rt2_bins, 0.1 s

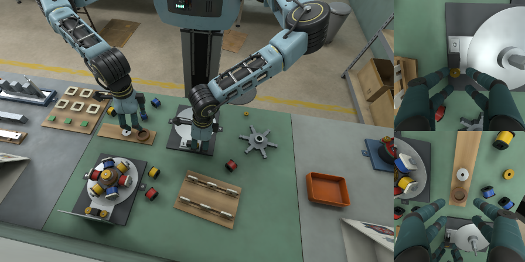R 507 -123 116, 0 0 -100, -98 -17 0, 48, tips 19 -32 131, 19 32 131, -19 32 131, -19 -32 131. L 514 103 43, 0 0 -100, -100 -1 0, 27, tips 19 18 131, 19 -25 132, -19 -18 131, -19 19 131. Base. Camera 839 146 647, -52 -9 -85, -19 98 0

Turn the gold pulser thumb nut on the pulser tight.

0 128 127 128 128 128 128 144 128 128 128 128 128 128 128 128 128 128 128 128 133 139 128 128 128 128 205 128 128 128 128 129 128 128 128 128 128 128 128 128 128 128
